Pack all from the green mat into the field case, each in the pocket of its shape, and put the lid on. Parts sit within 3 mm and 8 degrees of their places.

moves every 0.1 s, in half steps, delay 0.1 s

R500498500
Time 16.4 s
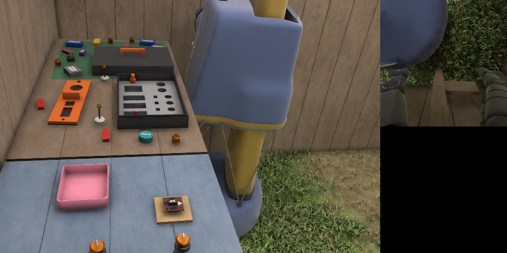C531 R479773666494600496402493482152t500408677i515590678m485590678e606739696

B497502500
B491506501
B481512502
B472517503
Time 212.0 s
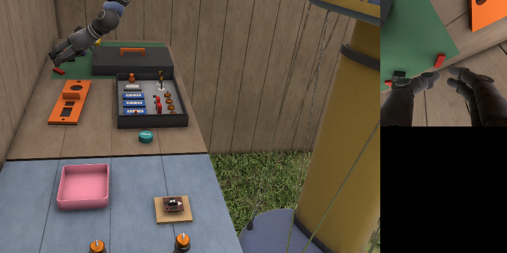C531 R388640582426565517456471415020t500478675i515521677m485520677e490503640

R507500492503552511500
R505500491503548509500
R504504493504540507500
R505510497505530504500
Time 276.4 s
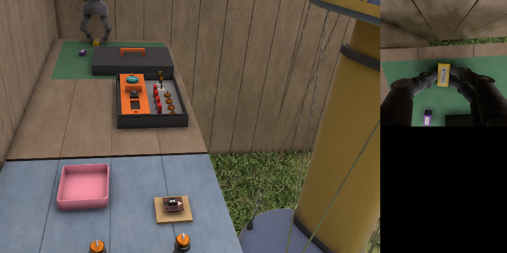C531 R403648671500600500600500504024t500476676i515523678m485523678e493495646

R502478499
R505460497
R506434494
R509414486
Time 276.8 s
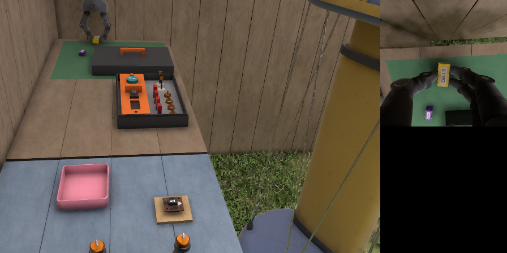C531 R403640671499600501600501504024t500476676i515522678m485523678e496490650

R518404462e531474537
R528410435
R540438410501498498500
R545472388499496498500
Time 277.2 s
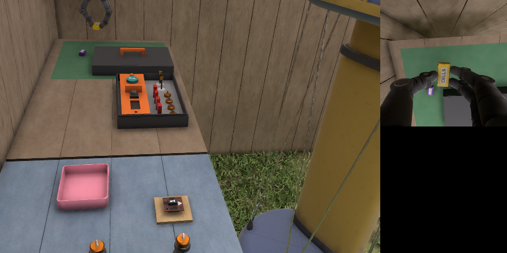C531 R408623659499600501600501504024t500476676i515522678m485522678e506483661

R550492379499496498500
R550498379
R550500379498498499500
R552498380498496499500
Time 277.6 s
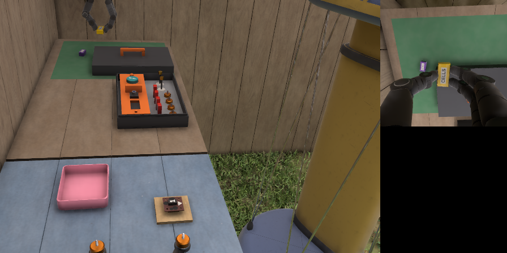C531 R418623633499600501600501506024t500476676i515522678m485522678e510482663

R553498382
R549496381499498498500
R549498381499498498500e472502477
R550498379498496499500e468498474
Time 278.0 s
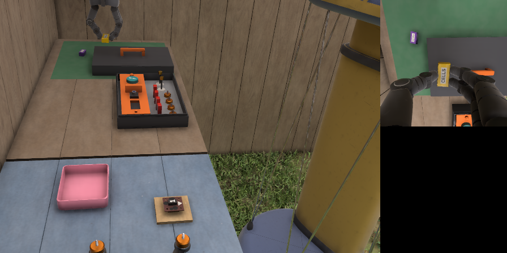C531 R428623608499600501600501509024t500476676i515522678m485522678e507483661

R549496381
R551496382499498498500
R550496384499498498500
R549496381498496499500
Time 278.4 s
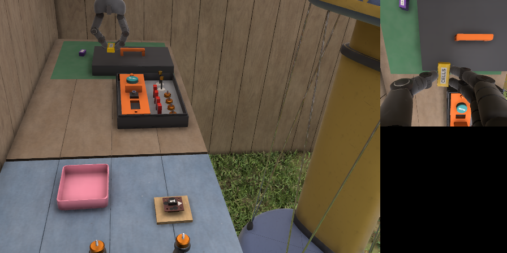C531 R438623583499600501599500511024t500476676i515522678m485522678e500483654

R549498381
R549498381e449506442
R549498381501498498500
R549494383501496498500
